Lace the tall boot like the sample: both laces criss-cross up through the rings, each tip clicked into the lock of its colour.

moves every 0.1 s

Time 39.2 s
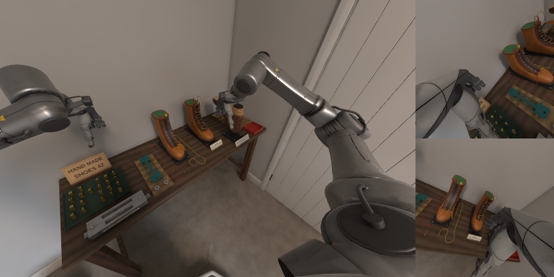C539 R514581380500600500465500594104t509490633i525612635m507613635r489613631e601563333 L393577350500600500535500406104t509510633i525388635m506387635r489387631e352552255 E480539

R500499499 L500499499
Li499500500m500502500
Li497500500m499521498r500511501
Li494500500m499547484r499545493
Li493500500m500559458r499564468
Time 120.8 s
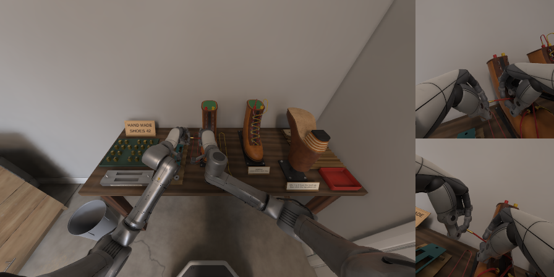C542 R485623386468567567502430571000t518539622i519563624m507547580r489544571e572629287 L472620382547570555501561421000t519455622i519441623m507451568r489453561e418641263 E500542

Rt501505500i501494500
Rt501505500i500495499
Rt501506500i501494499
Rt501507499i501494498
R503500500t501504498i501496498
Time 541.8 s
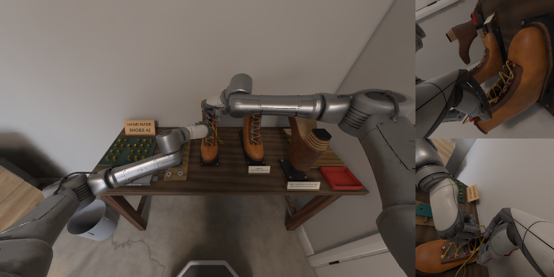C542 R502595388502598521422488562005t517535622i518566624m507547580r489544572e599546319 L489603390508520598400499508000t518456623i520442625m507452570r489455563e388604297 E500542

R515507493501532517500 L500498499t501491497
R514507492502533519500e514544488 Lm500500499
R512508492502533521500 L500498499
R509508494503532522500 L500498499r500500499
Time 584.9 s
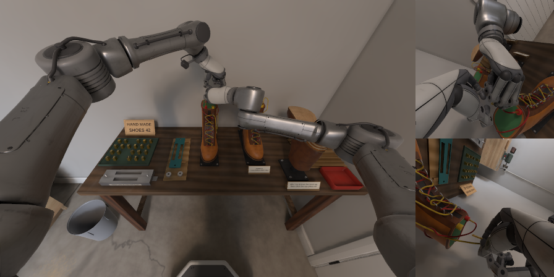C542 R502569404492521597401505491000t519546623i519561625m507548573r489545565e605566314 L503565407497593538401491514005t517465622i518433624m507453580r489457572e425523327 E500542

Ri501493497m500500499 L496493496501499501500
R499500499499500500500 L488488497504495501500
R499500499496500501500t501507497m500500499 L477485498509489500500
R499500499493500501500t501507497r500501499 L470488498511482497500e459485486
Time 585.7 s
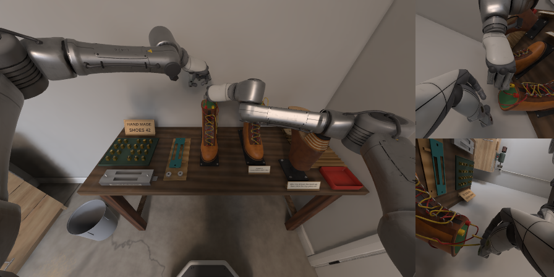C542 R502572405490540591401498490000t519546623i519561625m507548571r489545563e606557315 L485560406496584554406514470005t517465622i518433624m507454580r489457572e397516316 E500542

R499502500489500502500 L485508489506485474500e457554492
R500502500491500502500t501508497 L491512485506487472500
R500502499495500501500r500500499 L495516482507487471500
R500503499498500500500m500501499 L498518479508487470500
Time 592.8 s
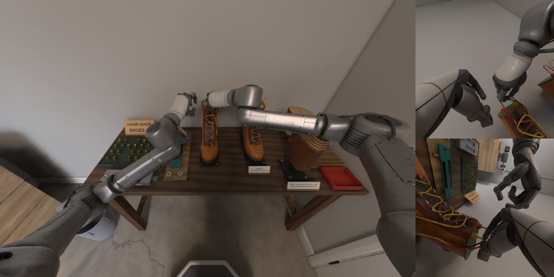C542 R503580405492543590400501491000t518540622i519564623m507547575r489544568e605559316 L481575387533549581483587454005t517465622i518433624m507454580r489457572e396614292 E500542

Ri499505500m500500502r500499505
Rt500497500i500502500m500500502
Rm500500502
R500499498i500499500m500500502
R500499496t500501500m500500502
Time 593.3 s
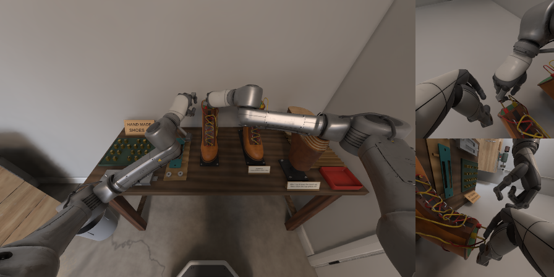C542 R503580405492543590400501491006t517535622i518567624m507547578r489544571e605559316 L481575387533549581483587454005t517465622i518433624m507454580r489457572e396614293 E500542

R501498494m500500502
R502494489
R503488483
R508480477
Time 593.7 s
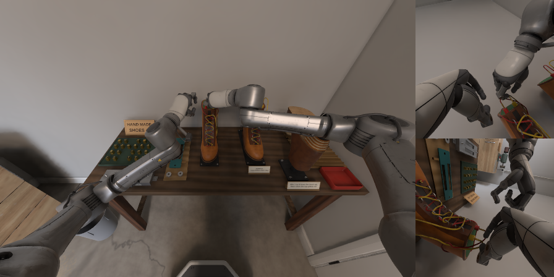C542 R504579402492543590400501491005t517535622i518567624m507547579r489544571e608558314 L481575386533549581483587454005t517465622i518433624m507454580r489457572e396614292 E500542

R513475474500500501500 L499499498
R517474473498502505500 L498497497499499499500
R519477475496504509500 L495496495498499499500
R519483479493508515500 L492493493497499499500
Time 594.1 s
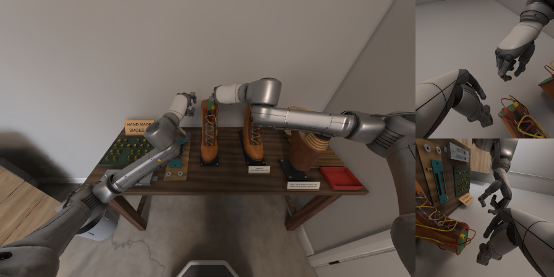C542 R510569391492544589400496493005t517535622i518567624m507547579r489544571e617554308 L481575386533550580484587453005t517465622i518433624m507454580r489457572e395614292 E500542

R517490484491511521500 L489491491496498498500
R515494488490513524500 L488490490495498498500
R516495489490513525500 L487490489494498498500
R515495488490513525500 L486490489495498497500
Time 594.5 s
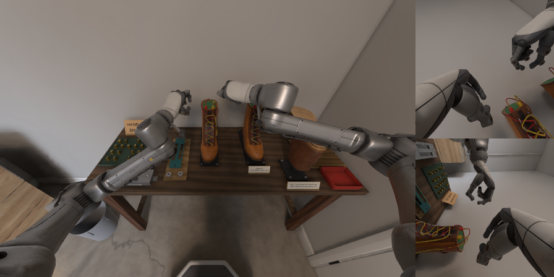C542 R518565384490555583409462514005t517536622i518567624m507547579r489544571e621568301 L475571382532555577488583446005t517465622i518433624m507454580r489457572e390610293 E500542

R516496488489514525500 L487490488495498497500
R516496488489514525500 L487490489495498498500
R516496489490514526500 L487490489495498498500
R516496489490514526500 L487490489494498498500e488488502
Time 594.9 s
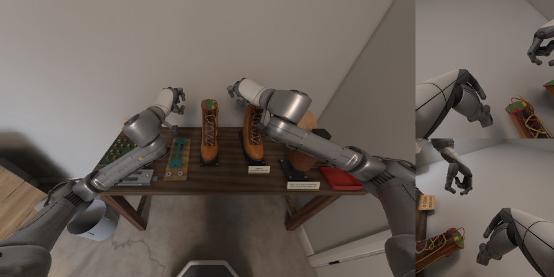C542 R525563379483563576434436539005t517536622i518567624m507547579r489544571e621585295 L470567377533559574493579440005t517465622i518433624m507454580r489457572e386607292 E500542

R516496488489514525500 L487490489494498498500e488487502
R516496488489514525500 L487489489495498497500e489488501
R516497488489514525500 L487489489495498497500e491490500
R515497489490514524500 L487490489495498498500e491490500
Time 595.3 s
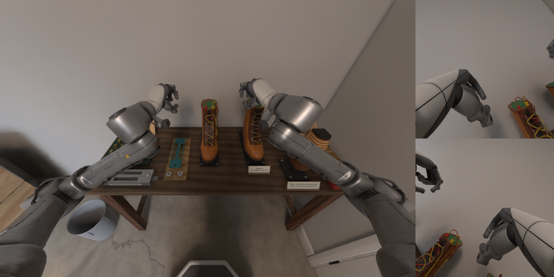C542 R531562374473567569470426560005t517536622i518567624m507547579r489544571e616599291 L464563373534563570498574433005t517465622i518433624m507454580r489457572e381602292 E500542

R514497490491512522500 L489491490495498498500e492490500
R510498492493509517500 L491494493
R506499494495506511500 L495495495498499499500
R503500497497504505500
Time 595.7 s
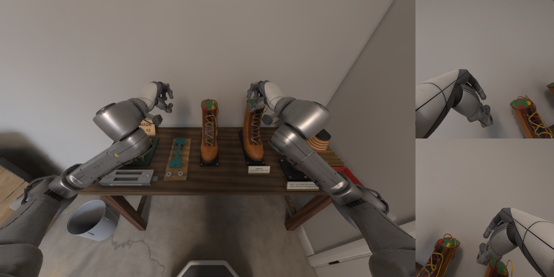C542 R535561371465566566496428569005t517536622i518567624m507547579r489544571e610607289 L461561370534566567500571430005t517465622i518433624m507454580r489457572e378599292 E500542

hold
L500499499
hold
hold
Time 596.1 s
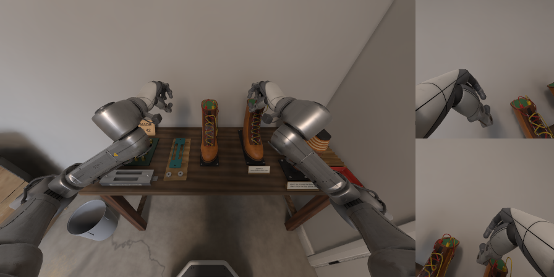C542 R536561370465566566500429571005t517536622i518567624m507547579r489544571e610608289 L461561370534566567501571429005t517465622i518433624m507454580r489457572e378599292 E500542

R500499499
hold
hold
hold
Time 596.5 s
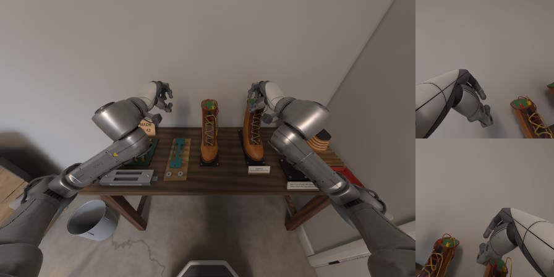C542 R536561370465566566500429571005t517536622i518567624m507547579r489544571e610607289 L461561370534566567501571429005t517465622i518433624m507454580r489457572e378599292 E500542

hold
hold
hold
hold
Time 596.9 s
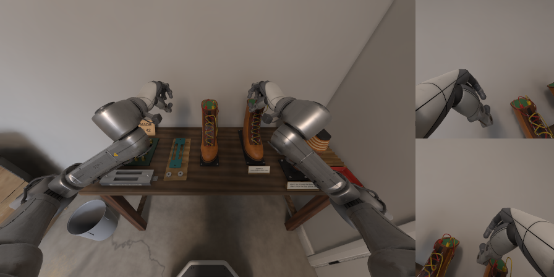C542 R536561370465566566500429571005t517536622i518567624m507547579r489544571e610607289 L461561370534566567501571429005t517465622i518433624m507454580r489457572e378599292 E500542

done
